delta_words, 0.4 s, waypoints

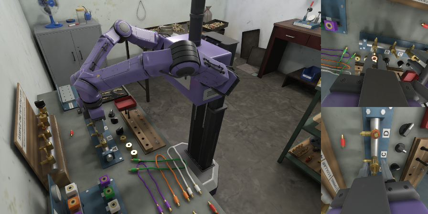R -334 611 718, 0 100 0, 75 0 66, 36. L -255 551 578, 0 100 1, -49 -1 87, 16. Base. Camera 1548, -1 61 79, 100 1 0

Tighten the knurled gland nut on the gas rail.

R down 1 away 1 ccw 58 L down 25 cw 1 tipright 1 close 16 B500500499
